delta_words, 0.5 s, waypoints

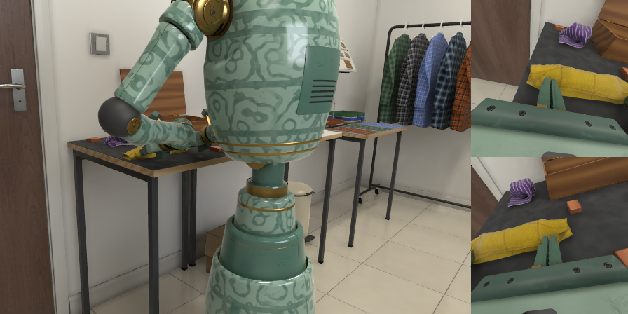R -177 267 1343, -69 41 60, 66 0 75, 2. L -296 266 1208, -68 41 60, 66 1 75, 2. Base. Camera 1094, 1 22 98, 100 -4 0

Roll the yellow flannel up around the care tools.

R right 0 tipaway 0 open 22 L right 0 tipaway 0 open 22
